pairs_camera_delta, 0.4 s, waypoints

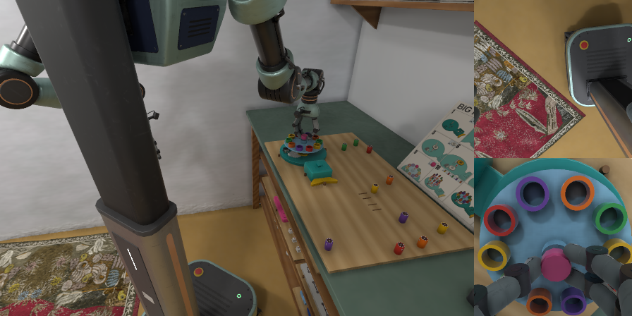R 283 -93 1062, 4 84 54, -72 -35 60, 16, tips 0 -16 145, 12 17 146, -12 16 146. L -352 -34 1005, 5 84 54, 75 33 -58, 126, tips 0 75 145, 12 -74 147, -12 -74 147. Base. Camera 608, -4 -84 -54

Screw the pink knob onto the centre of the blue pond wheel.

R: position x=-2 y=+1 z=+0 rotation rx=+2.2 ry=+44.0 rz=+28.2 grip=-15 thumb thumb_x=+0 thumb_y=+11 thumb_z=-5 index index_x=+0 index_y=-9 index_z=-3 middle middle_x=+0 middle_y=-8 middle_z=-2 | L: position x=+0 y=+0 z=+0 rotation rx=+0.1 ry=+0.0 rz=+0.0 | base forward=+0 left=+0 turn_left=+0.0
